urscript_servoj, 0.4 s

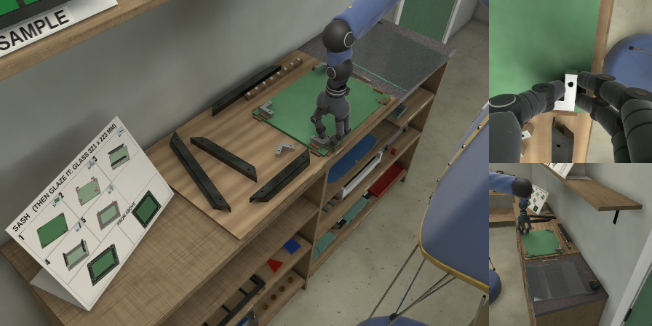R joints 91 52 -117 126 -67 -14 -9, 547 -273 56, -1 2 -100, -99 17 1, 12, tips 0 -18 177, 15 17 178, -15 16 178. Torso joints 831. Base. Camera 162 823 1124, 37 -58 -73, -84 -54 0
servoj([1.5913, 0.9089, -2.0413, 2.2026, -1.1742, -0.2431, -0.1630])
rq_move(235)
set_thumb([0.000, -0.018, 0.177])
set_index([0.015, 0.017, 0.178])
set_middle([-0.015, 0.016, 0.178])
set_torso([0.831])
set_base([0.000, 0.000, 0.0000])

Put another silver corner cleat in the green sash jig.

servoj([1.5898, 0.9092, -2.0425, 2.2028, -1.1736, -0.2463, -0.1634])
rq_move(212)
set_thumb([0.000, -0.027, 0.176])
set_index([0.015, 0.027, 0.178])
set_middle([-0.015, 0.027, 0.178])
